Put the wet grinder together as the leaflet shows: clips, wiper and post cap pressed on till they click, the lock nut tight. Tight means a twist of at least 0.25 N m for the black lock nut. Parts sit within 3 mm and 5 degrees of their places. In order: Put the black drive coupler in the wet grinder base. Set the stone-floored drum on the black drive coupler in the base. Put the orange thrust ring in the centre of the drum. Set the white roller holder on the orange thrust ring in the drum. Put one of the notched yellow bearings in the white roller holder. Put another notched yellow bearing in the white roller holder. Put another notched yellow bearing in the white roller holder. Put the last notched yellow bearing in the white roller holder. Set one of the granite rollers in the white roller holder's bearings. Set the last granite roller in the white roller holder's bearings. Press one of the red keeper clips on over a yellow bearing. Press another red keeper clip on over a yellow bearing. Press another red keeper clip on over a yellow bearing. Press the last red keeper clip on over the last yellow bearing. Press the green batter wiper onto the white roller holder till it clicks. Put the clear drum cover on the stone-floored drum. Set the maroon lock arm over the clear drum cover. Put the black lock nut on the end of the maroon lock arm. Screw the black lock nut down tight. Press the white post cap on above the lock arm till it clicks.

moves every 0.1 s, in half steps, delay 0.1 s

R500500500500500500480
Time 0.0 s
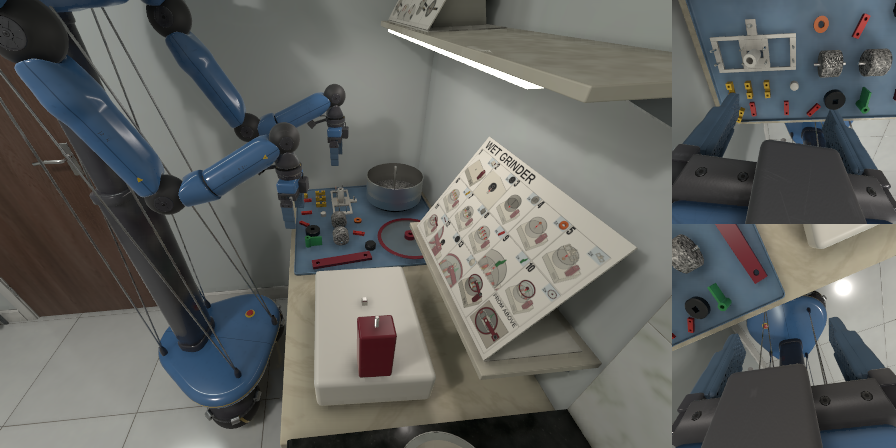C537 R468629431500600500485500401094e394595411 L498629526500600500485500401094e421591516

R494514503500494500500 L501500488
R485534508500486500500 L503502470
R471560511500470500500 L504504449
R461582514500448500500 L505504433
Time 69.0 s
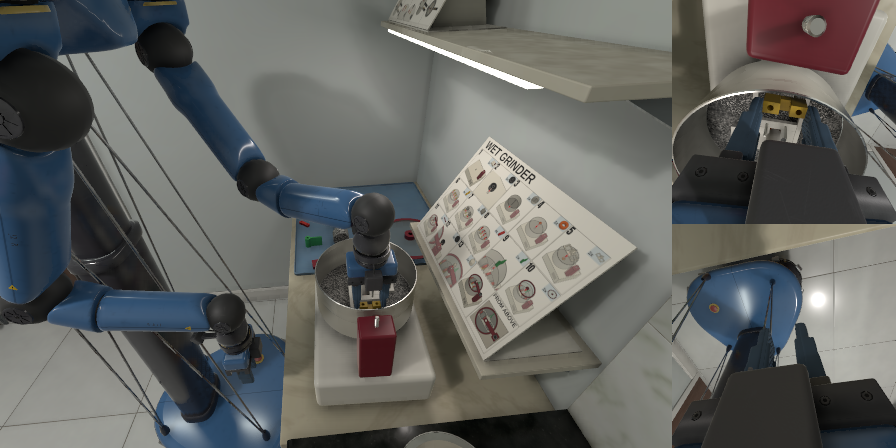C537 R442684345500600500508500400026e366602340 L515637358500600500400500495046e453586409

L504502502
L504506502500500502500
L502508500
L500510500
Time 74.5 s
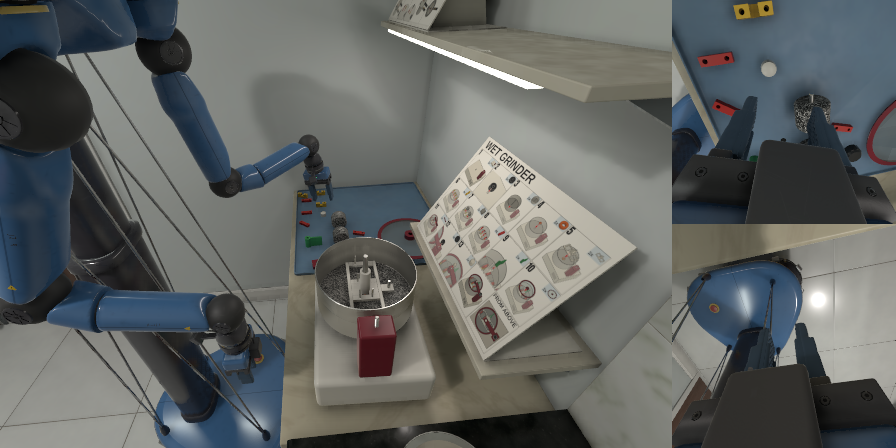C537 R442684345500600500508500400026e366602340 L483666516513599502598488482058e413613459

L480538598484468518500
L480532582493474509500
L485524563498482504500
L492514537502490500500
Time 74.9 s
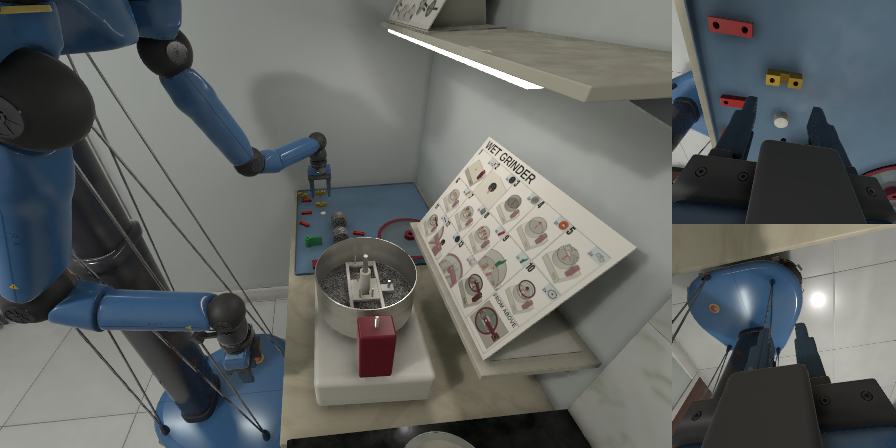C537 R442684346500600500508500400026e366602340 L479675536501600490600500506058e427606479

L498506514
L500500502
hold
L500500500
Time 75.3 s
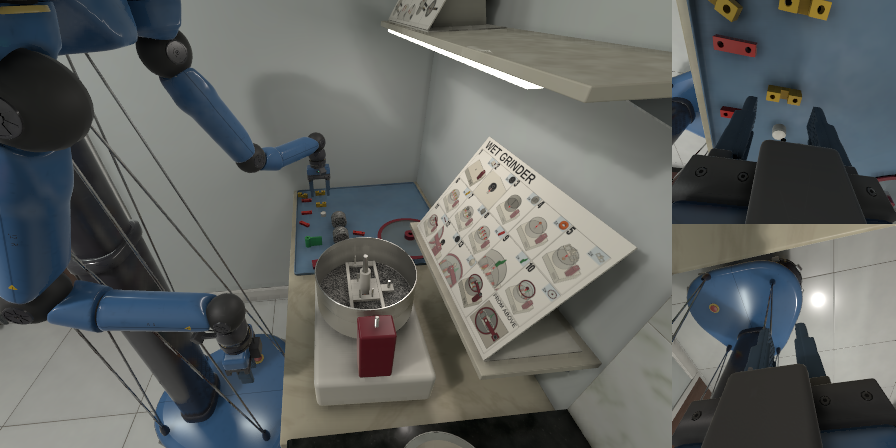C537 R442684345500600500508500400026e366602340 L478676539501600491600500509058e428604482

L500516500500502500500
L502536498
L502544496
L502540498
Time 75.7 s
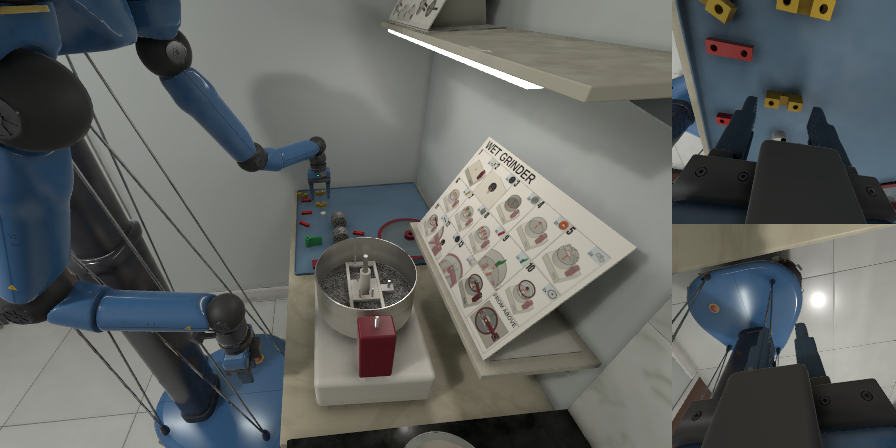C537 R442684345500600500508500400026e366602340 L478681538501600491600500508058e429604483

L500526500
L500508500
L500500500
hold
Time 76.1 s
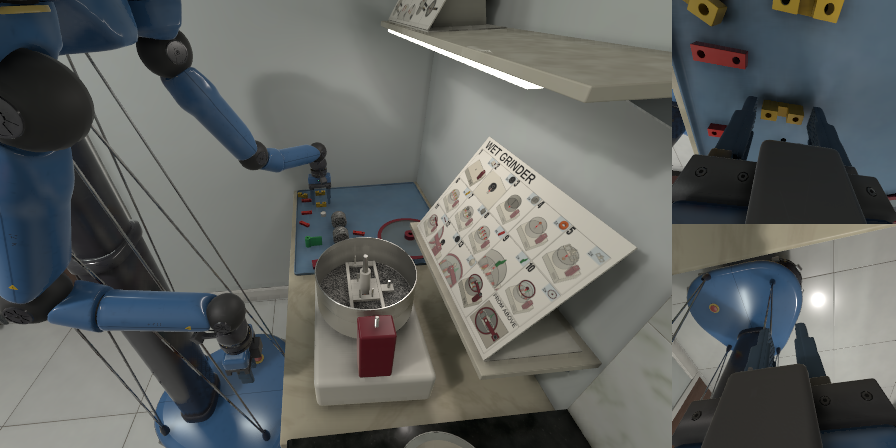C537 R442684345500600500508500400026e366602340 L479686538501600491600500508058e430603484

L500500500500500500460
L500500500500500500460
L500498500500500500460
L500498500500500500460
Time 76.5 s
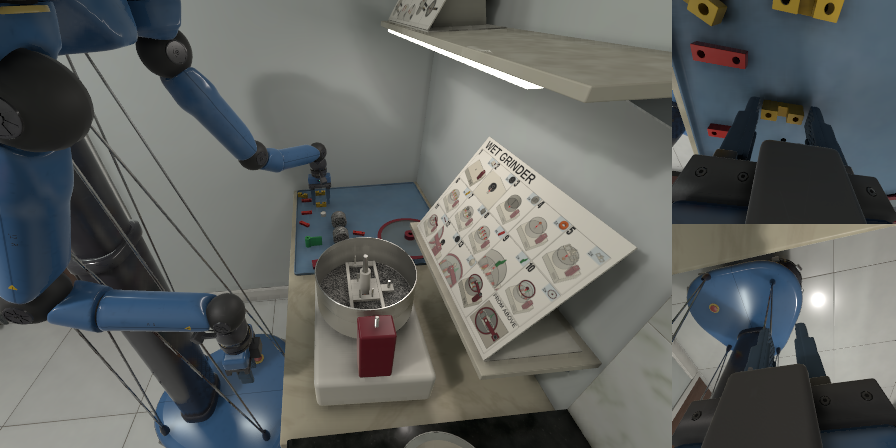C537 R442684345500600500508500400026e366602340 L479686538501600491600500508046e430603484

L500498500500500500490
L503482494500502500490
L509460489500504500490
L524444471502510496500
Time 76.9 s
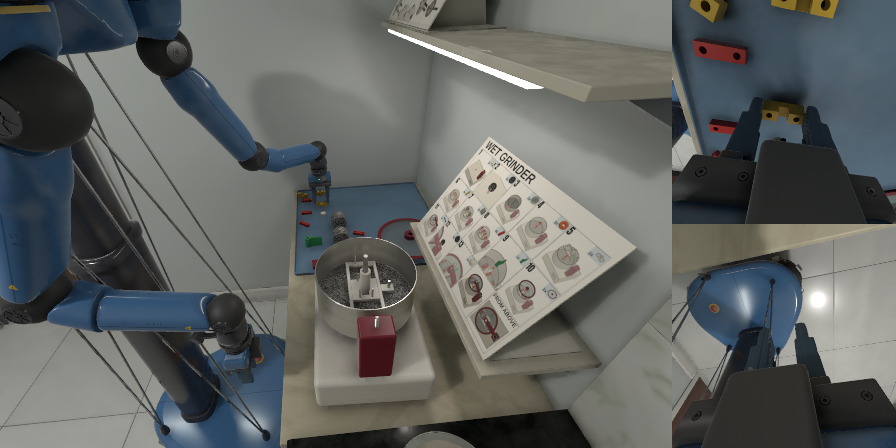C537 R442684346500600500508500400026e366602340 L479683538501600492600500507046e430604484

L539434446507518493500
L551434428518528482500
L557440414530538471500
L558446404532546468500
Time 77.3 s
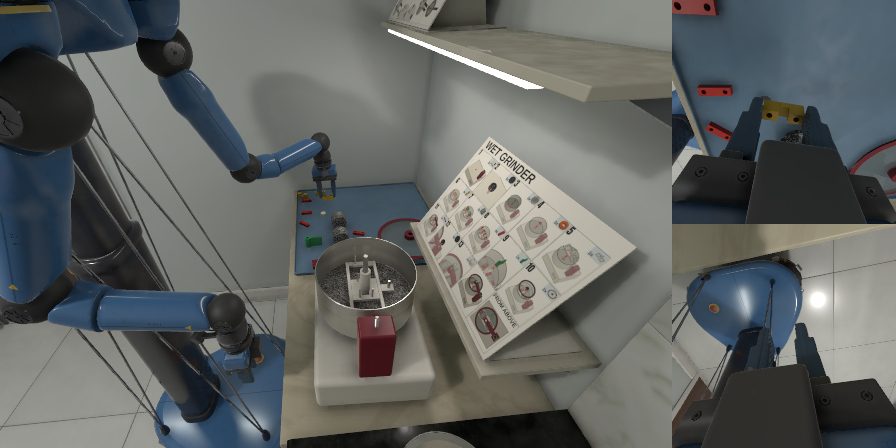C537 R442684346500600500508500400026e366602340 L489669525510599502599490489046e425608473

L558446400530554469500
L556448400522560481500
L554452398517566496500
L551454395516570504500
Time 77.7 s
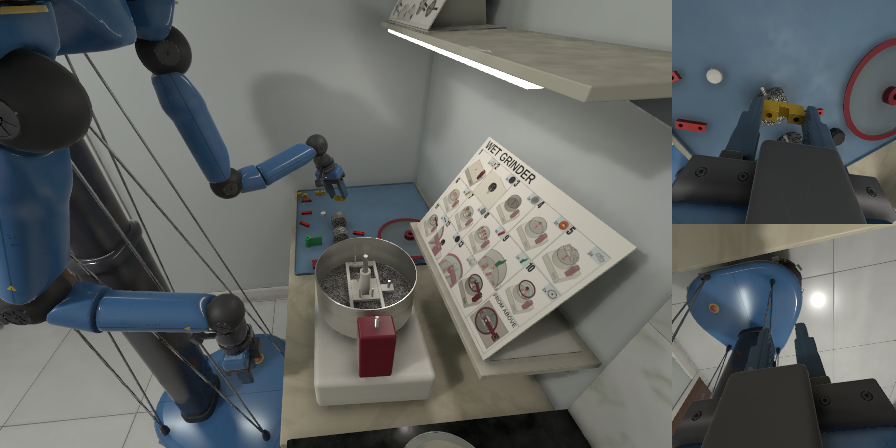C537 R442684345500600500508500400026e366602340 L501657503531594512582480447046e414613458

L549454393517574506500
L545452391517576506500
L539450390517578506500
L534452387520578504500
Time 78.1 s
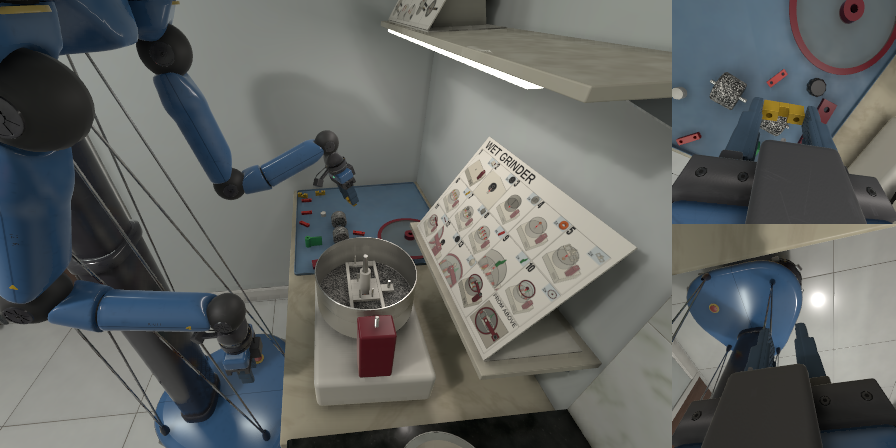C537 R443684346500600500508500400026e366602340 L511646479532594507541493409046e417613455

L532452387522578505500
L528452386520580502500
L526452386520578502500
L522452386520574500500
